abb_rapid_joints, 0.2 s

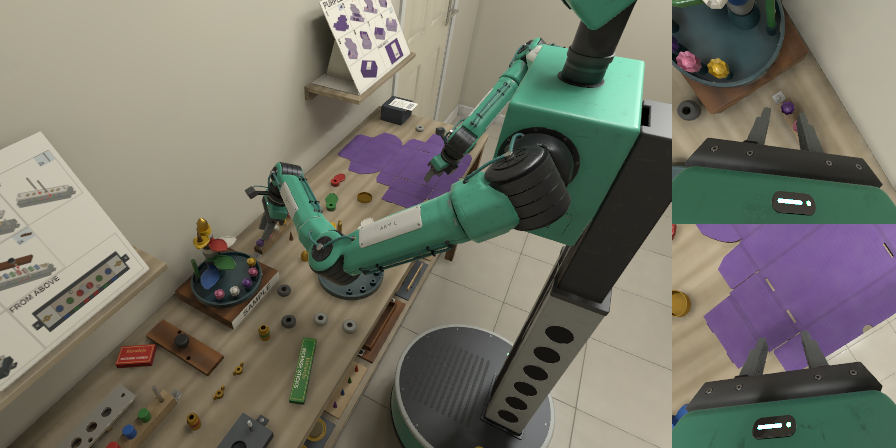R joints 54 70 -106 130 18 -69 -71, 383 -355 81, 38 -18 -91, -43 -90 0, 50. L joints 51 17 -61 66 25 -87 -91, 732 186 88, 29 31 -91, 73 -68 0, 39. Torso joints 784. Base. Camera 73 889 975, 37 -64 -67, -87 -50 0
T_ROB_R: MoveAbsJ [53.9,70.5,-105.7,129.9,17.8,-69.3,-71.2], vmax, fine, tool0;
T_ROB_R: g_MoveTo 49.9;
T_ROB_L: MoveAbsJ [50.9,17.1,-60.9,66.4,25.1,-86.6,-91.4], vmax, fine, tool0;
T_ROB_L: g_MoveTo 39.1;
Set_torso [784.3];
Set_base [0.0,0.0,0.0];

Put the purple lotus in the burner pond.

T_ROB_L: MoveAbsJ [51.0,15.8,-61.1,64.3,24.7,-85.7,-90.9], vmax, fine, tool0;
T_ROB_L: g_MoveTo 37.4;
Set_base [0.0,0.1,0.0];
